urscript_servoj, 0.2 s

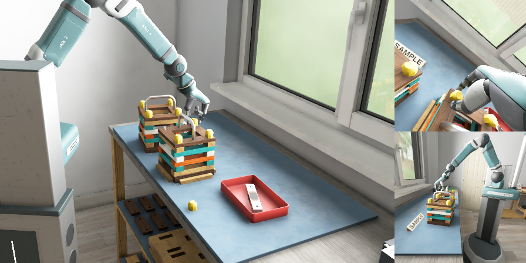R joints 57 27 110 12 8, 371 -451 174, 2 14 -99, 43 -89 -12, 14, tips 13 26 125, 17 65 126, 7 44 65. Torso joints 663. Base. Camera -1036 -506 714, 92 3 -38, 4 -100 3
servoj([1.0033, 0.4795, 1.9257, 0.2040, 0.1481])
rq_move(219)
set_thumb([0.013, 0.026, 0.125])
set_index([0.017, 0.065, 0.126])
set_middle([0.007, 0.044, 0.065])
set_torso([0.663])
set_base([0.000, 0.000, 0.0000])

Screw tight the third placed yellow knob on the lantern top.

servoj([0.9839, 0.4852, 1.9074, 0.2175, -0.1531])
rq_move(204)
set_thumb([0.014, 0.022, 0.125])
set_index([0.017, 0.071, 0.126])
set_middle([0.007, 0.044, 0.068])
set_base([0.000, 0.000, -0.0006])
